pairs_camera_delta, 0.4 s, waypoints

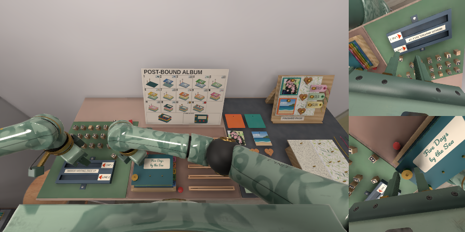R -153 178 590, 0 58 81, 81 48 -34, 35. L -341 163 536, -1 59 81, -84 -44 31, 34. Base. Head 0 54. Camera 1472, 0 -58 -81

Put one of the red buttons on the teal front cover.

R: position x=+1 y=-3 z=-5 rotation rx=+0.0 ry=+0.1 rz=+0.4 grip=-1 | L: position x=+0 y=+0 z=+0 rotation rx=+0.0 ry=+0.1 rz=+0.1 | head pan=+0.1 tilt=-0.1
